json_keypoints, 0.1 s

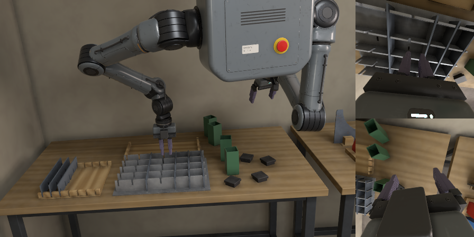R 408 -209 252, 43 4 -90, 15 -99 2, 94. L 295 270 103, 0 0 -100, -19 -98 -1, 24. Base. Camera -1050 414 742, 93 -14 -34, -18 -98 -8
{"right": {"points": [355.5, -214.5, 360.0, 399.2, -153.0, 250.7, 415.8, -265.7, 253.3]}, "left": {"points": [294.7, 269.7, 223.4, 291.1, 248.8, 103.3, 299.4, 291.7, 103.5]}, "base": [0.0, 0.0, 0.000]}

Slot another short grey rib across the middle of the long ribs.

{"right": {"points": [355.5, -214.5, 359.9, 399.2, -153.1, 250.5, 415.8, -265.9, 253.3]}, "left": {"points": [305.8, 322.5, 226.4, 302.3, 301.6, 106.3, 310.5, 344.4, 106.5]}, "base": [0.0, -0.2, 0.000]}
